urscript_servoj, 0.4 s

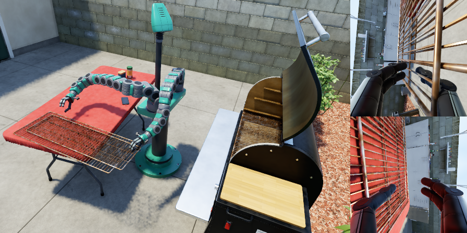R joints 129 27 30 5 59 34 -109, -594 -626 876, 22 -92 -32, 1 -33 95, 52, tips 0 -35 146, 12 34 146, -12 34 147. L joints -59 25 -15 18 -31 -15 31, 98 -683 767, -31 -90 -31, 0 33 -94, 18, tips 0 23 146, 12 -11 143, -12 -13 145. Camera 838 -1793 1974, -29 77 -56, 91 40 8
servoj([2.2535, 0.4780, 0.5257, 0.0910, 1.0235, 0.5978, -1.9025]) # right
rq_move(150) # right
set_thumb([0.000, -0.035, 0.146]) # right
set_index([0.012, 0.034, 0.146]) # right
set_middle([-0.012, 0.034, 0.147]) # right
servoj([-1.0306, 0.4307, -0.2679, 0.3085, -0.5445, -0.2616, 0.5451]) # left
rq_move(218) # left
set_thumb([0.000, 0.023, 0.146]) # left
set_index([0.012, -0.011, 0.143]) # left
set_middle([-0.012, -0.013, 0.145]) # left

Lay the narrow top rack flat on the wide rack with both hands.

servoj([-1.0198, 0.4262, -0.2676, 0.3151, -0.5594, -0.2661, 0.5528]) # left
rq_move(178) # left
set_thumb([0.000, 0.031, 0.145]) # left
set_index([0.012, -0.029, 0.146]) # left
set_middle([-0.012, -0.029, 0.147]) # left
